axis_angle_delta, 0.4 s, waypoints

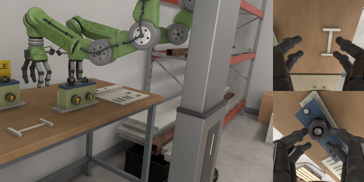R 500 133 150, 0 0 -100, 84 -55 0, 40, tips 18 -28 146, 18 28 146, -18 24 145, -18 -25 145. L 487 353 164, -1 0 -100, -100 -1 1, 70, tips 18 43 146, 18 -43 146, -18 -43 146, -18 43 147. Base. Camera -428 957 426, 54 -80 -25, -81 -58 9

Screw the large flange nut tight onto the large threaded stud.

right position: -0.8 1.3 0.0; rotation: 0.00 -0.01 -1.00 49.6; gripper: 2.1; thumb: 0.1 3.2 -1.3; index: 0.0 -4.2 -1.9; middle: 0.0 -3.5 -1.4; ring: 0.0 3.5 -1.4
left position: 0.0 0.0 0.0; gripper: 7.0; thumb: 0.0 0.0 0.0; middle: 0.0 0.0 0.0; ring: 0.0 0.1 0.0
base: 0.0 0.0 0.0
